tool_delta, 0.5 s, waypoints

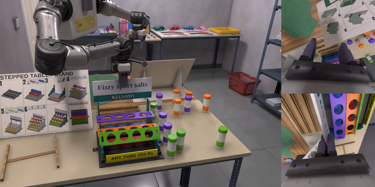R -75 416 1010, 0 100 0, 22 0 -98, 4. L -16 346 1445, 0 100 0, 92 0 -40, 60. Base. Camera 695, 1 42 91, 100 -2 0

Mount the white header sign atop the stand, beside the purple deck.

R500500509500500500496 L500500500 B500500500
